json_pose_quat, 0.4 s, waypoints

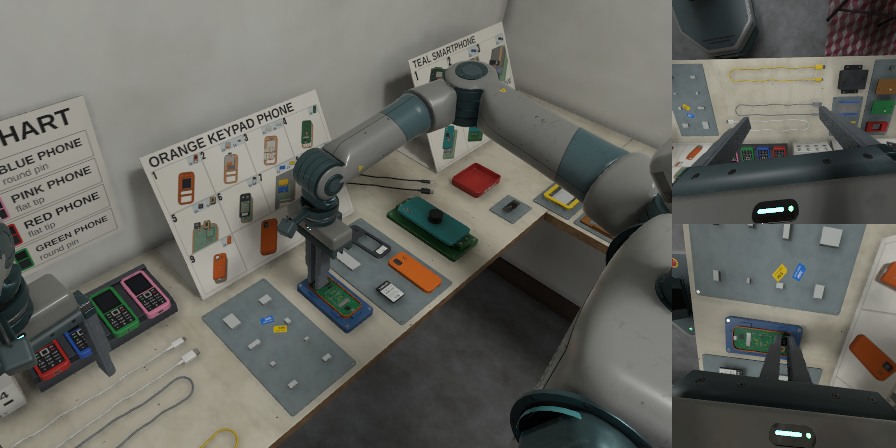R 572 -59 842, 0 0 -100, 99 -13 0, 11. L 575 429 1026, 0 0 -100, 0 100 0, 128. Base. Camera 134 476 1616, 44 -59 -67, -78 -63 4
{"right": {"position": [0.572, -0.059, 0.842], "rotation": [0.001, -0.751, -0.660, 0.001], "gripper": 0.011}, "left": {"position": [0.575, 0.429, 1.026], "rotation": [0.001, 0.000, -1.000, 0.001], "gripper": 0.128}, "base": [0.000, 0.000, 0.000]}

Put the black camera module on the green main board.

{"right": {"position": [0.572, -0.058, 0.835], "gripper": 0.009}, "left": {"position": [0.576, 0.430, 1.026]}}
